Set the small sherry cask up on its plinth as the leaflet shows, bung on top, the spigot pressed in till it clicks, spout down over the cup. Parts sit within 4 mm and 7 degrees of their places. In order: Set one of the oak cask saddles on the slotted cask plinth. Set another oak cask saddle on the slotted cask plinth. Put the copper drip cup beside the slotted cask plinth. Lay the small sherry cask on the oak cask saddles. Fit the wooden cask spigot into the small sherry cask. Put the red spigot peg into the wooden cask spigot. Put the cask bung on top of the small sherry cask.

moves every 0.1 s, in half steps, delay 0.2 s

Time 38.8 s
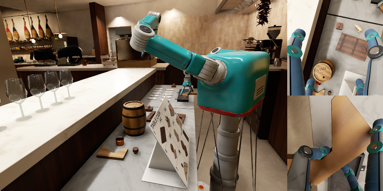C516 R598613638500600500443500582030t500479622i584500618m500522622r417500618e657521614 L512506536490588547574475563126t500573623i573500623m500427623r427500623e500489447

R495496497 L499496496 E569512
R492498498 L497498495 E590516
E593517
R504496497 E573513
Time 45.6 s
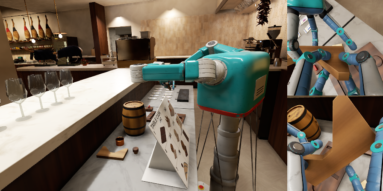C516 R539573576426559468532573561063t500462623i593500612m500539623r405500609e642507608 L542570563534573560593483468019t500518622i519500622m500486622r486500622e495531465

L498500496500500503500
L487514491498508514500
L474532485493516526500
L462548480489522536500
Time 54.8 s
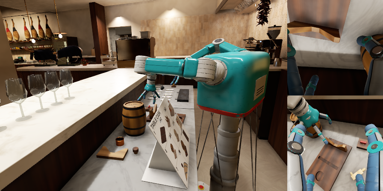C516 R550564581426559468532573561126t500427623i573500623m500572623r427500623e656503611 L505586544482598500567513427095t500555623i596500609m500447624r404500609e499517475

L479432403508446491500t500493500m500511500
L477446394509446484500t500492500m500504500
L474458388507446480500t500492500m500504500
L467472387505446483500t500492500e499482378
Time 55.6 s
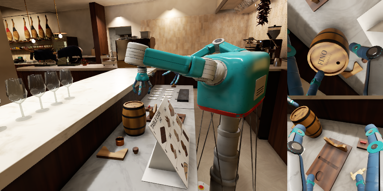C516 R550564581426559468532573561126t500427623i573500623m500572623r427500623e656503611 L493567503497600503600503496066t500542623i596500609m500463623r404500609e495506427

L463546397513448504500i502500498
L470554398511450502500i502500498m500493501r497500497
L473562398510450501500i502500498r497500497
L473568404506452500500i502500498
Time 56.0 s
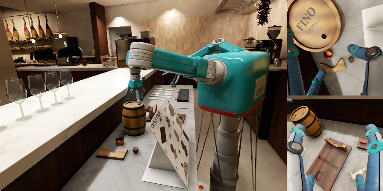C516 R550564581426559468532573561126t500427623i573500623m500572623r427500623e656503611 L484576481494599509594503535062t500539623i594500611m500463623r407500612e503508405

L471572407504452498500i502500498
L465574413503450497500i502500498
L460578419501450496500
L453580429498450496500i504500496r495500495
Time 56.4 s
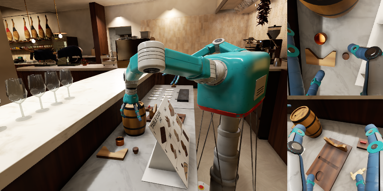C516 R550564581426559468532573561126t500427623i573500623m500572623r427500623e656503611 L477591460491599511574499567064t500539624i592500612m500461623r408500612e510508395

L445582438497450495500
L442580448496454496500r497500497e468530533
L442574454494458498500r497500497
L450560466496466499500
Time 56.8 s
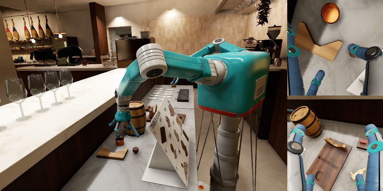C516 R550564581426559468532573561126t500427623i573500623m500572623r427500623e656503611 L466609446493600506544498590064t500539624i592500612m500461623r407500611e505514398

L463548475497474497500
L479524487499486499500
L494506495
hold
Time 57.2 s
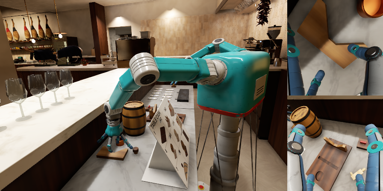C516 R550564581426559468532573561126t500427623i573500623m500572623r427500623e656503611 L456622439494600502522500598064t500539624i592500612m500461623r408500612e501520404

hold
L497514500499500501500t500495500m500504500
L494530500499498501500t500494500m500505500
L494540500m500505500
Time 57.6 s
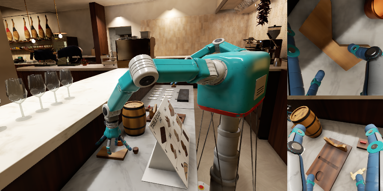C516 R550564581426559468532573561126t500427623i573500623m500572623r427500623e656503611 L456623439493600502522500598064t500539624i592500612m500461623r408500612e500521405

L494544500t500496499m500505499
L493538502t500489497i502500498m500515496r498500498
L494526500t500500499i506500495m500501500r497500497
L497512500t500503501r494500495
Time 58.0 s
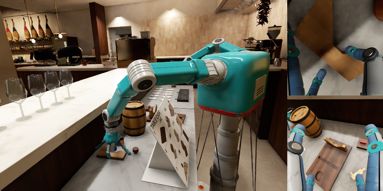C516 R550564581426559468532573561126t500427623i573500623m500572623r427500623e656503611 L454632439493600501521501598051t500532623i592500612m500467623r408500612e498527409

Li503500497
L500504500t500506502i502500498r497500497
Lt500507502m500495501r498500498
Lt500500502i502500498m500501502r499500499
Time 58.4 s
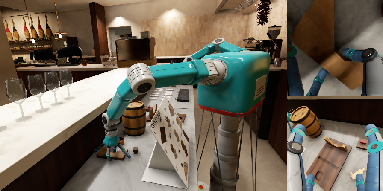C516 R550563581426559468532573561126t500427623i573500623m500572623r427500623e656503611 L454634439493600501521500598044t500528622i594500610m500471622r405500609e497528409

Lt500491501m500509501
Lt500491501m500510501
Lt500494498m500510497
L501508499500500500500t500484492i500500499m500526487r501500501
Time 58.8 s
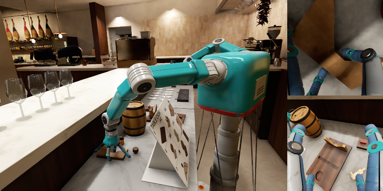C516 R550564581426559468532573561126t500427623i573500623m500572623r427500623e656503611 L453633440493600501521500598040t500525623i594500611m500472624r406500610e497528409

Lt500475484i498500502m500538475r503500503
Lt500473483i496500503m500538473r506500505
Li495500503m500537474r506500505
Li496500503r506500504
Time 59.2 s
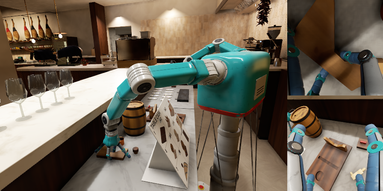C516 R550564581426559468532573561126t500427623i573500623m500572623r427500623e656503611 L453634440493600502521500598030t500521622i591500613m500477622r407500612e497528409

Li494500504r504500503
Lr503500502
Li496500503r504500502
Li496500503r502500501
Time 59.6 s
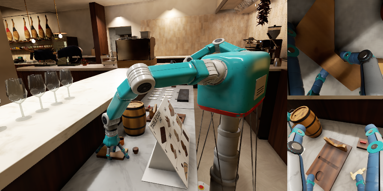C516 R550564581426559468532573561126t500427623i573500623m500572623r427500623e656503611 L453634440492600502521500598030t500521621i587500616m500477622r414500616e497528409

Lr503500502
Li498500502r505500503
Rt500504500i495500500m500496500r504500500 L501500496
Rt500512500i488500500m500488500r512500500 L504484496500502500500r503500502
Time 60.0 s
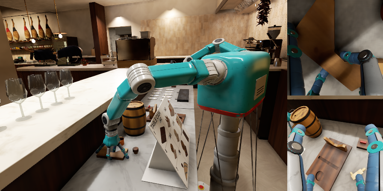C516 R550564581426559468532573561126t500427623i573500623m500572623r427500623e656503611 L453634440492600502521500598030t500521621i587500616m500477622r415500618e497528409

R500498497500498500500i489500500m500488500 L510462498501506499500
R504500487510488504500t500509499i490500499m500489499r510500499 L520434505505512497500
R506506476522474506500t500506499i490500499m500489499r510500499 L533416508512522495500
R505508464532464507500t500506500i489500500m500489500r511500500 L543402515517532493500r499500500
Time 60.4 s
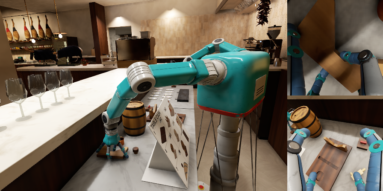C516 R550564581426559467531572562108t500439624i561500624m500560624r439500624e656504611 L455629440493600503524499597030t500521621i584500618m500477622r418500619e500523405

R503512460536458508500t500506500i488500500m500487500r512500500 L552398520519536490500
R505512459537454509500t500506500i488500500m500487500r512500500 L556394531518536492500r498500499
R506512463539454511500t500507500i488500500m500488500r512500500 L555394538515530492500
R506510463538454512500t500508500i495500500m500495500r505500500e481506497 L550394550512522492500
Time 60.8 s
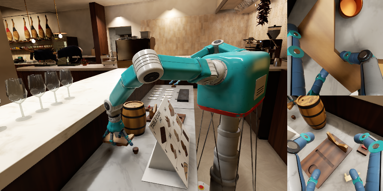C516 R551567573432563462506556582087t500446623i548500623m500547623r452500623e653507611 L465609444500599515545486588030t500521621i584500618m500477622r417500619e508511395

R506510463536454513500t500509500i495500500m500496500r505500500 L547398558508514491500
R507510466536454513500t500509500i496500500r504500500 L548406567504506487500
R507510468538452515500t500502499i495500499m500495499r505500499 L550412574505504483500
R505508470538452515500t500512498i479500495m500480495r521500495 L556424579506508476500
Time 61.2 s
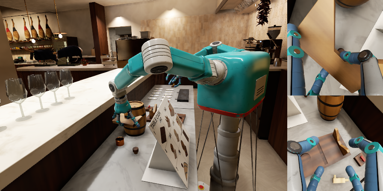C516 R553570565441568458466527590067t500458623i539500623m500538623r461500623e650509611 L477584457510597522556476579030t500521621i584500618m500477622r415500618e513506392

R504506471535454515500t500502500i497500500m500497500r503500500 L564436581507516468500
R504506474535454515500t500513497i486500496m500487496r514500496 L574448582506524463500e460506550
R504506477536452516500t500499501i509500502m500510502r491500502 L580456582505530459500e454508566
R504506477535452518500 L577460585499530453500e447514587
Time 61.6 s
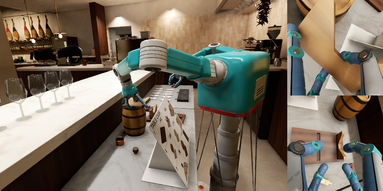C516 R554572559446573457438501579050t500464622i529500622m500528621r471500622e646511611 L489571472530592524557463573030t500521621i584500618m500477622r415500618e506507399

R504506477535452518500 L573466589493526451500
R502502480535452518500 L567476600491524449500
R503502481535452518500t500499500e483496493 L560492604491522447500
R502502483534454519500e485490492 L558514603498522448500
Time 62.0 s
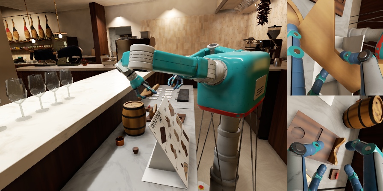C516 R554573555451577459417473548058t500464623i535500623m500536623r465500623e643512610 L506563491563576512555444562030t500521621i584500618m500477622r415500618e495512421

R501502484535454518500i501500500r499500500 L561532597507524453500
R501500484535454518500 L569546588515526462500
R501498487534454519500 L573556581520528472500e511574611
R499496489534454519500 L578562572517528483500e521564602
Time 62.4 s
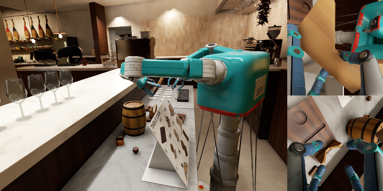C516 R554575552454581462412454508060t500463623i536500623m500537623r464500623e639511608 L520567513588548498542426552030t500521621i584500618m500477622r415500618e491527449

R498496490534456516500 L577562564514524494500e528556592
R498496493531462514500 L567558551510520501500e530544578
R498496493523468513500 L553548539507514504500e528532562
R500496494515482508500 L531526522504508504500e518516534
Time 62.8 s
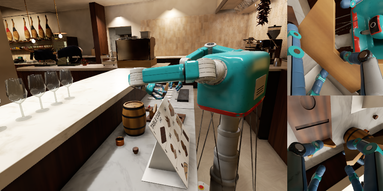C516 R554574550455583467423445467060t500463623i537500623m500537623r463500623e637509606 L536581528591539485542416535030t500521621i584500618m500477622r415500618e497540469

L510508506e506506511
Le500498500
R501498499500500500500
hold
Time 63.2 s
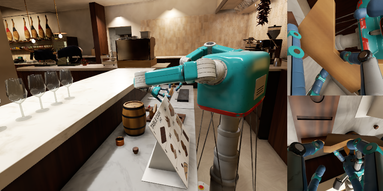C516 R554574549454584470431445454060t500463623i537500623m500537623r463500623e636508606 L541586532589541481546416530030t500521621i584500618m500477622r415500618e499542474

hold
R497510495496502499500t500504500i496500500m500496500r504500500
R493526493493504496500t500505500i495500500r505500500
R490538491496504496500t500505500i495500500m500496500r505500500
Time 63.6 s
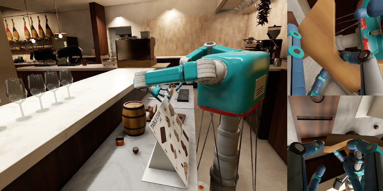C516 R553575549454584469431445454060t500463623i537500623m500537623r463500623e635509606 L541586532589542481546416530030t500521621i584500618m500477622r415500618e499542474

R488540489497504497500t500505500i495500500m500496500r505500500
R491534489t500505500i495500500m500496500r505500500
R493526493t500505500i495500500m500496500r505500500
R498512496t500505500i495500500m500496500r505500500
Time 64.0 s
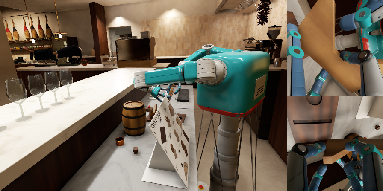C516 R551583547456583467428445458048t500470623i531500623m500532623r469500623e631515605 L541586532589542481546416530030t500521621i584500618m500477622r415500618e499542474

Rt500505500i495500500m500496500r505500500
R501498499t500505500i495500500m500496500r505500500
Rt500505500i495500500m500496500r505500500
Rt500505500i495500500m500496500r505500500
